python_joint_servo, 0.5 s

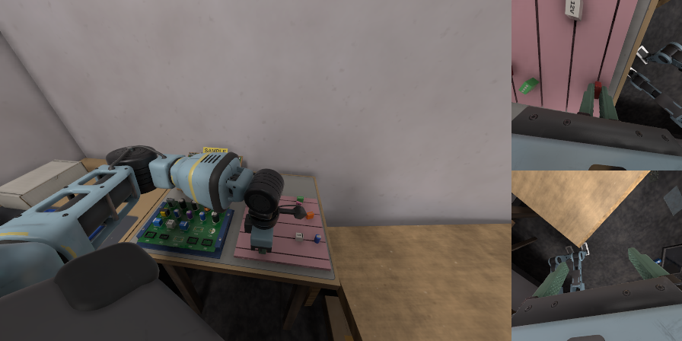R joints 132 80 -74 130 -69 110 -127, 341 -363 218, 0 0 -100, 0 -100 0, 110. L joints 107 43 -86 121 81 -90 11, 424 166 25, 1 0 -100, -91 -41 0, 11. Torso joints 385. Base. Head 32 36. Camera 196 46 471, 68 43 -59, 53 -85 0
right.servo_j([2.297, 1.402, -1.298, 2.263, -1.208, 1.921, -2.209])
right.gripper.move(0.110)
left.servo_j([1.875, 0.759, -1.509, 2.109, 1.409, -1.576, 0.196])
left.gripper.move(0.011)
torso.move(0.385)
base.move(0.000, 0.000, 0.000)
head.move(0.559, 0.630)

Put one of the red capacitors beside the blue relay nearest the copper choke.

right.servo_j([2.297, 1.401, -1.298, 2.265, -1.208, 1.921, -2.208])
left.servo_j([1.973, 0.909, -1.429, 2.193, 1.557, -1.653, 0.131])
left.gripper.move(0.000)
head.move(0.557, 0.630)
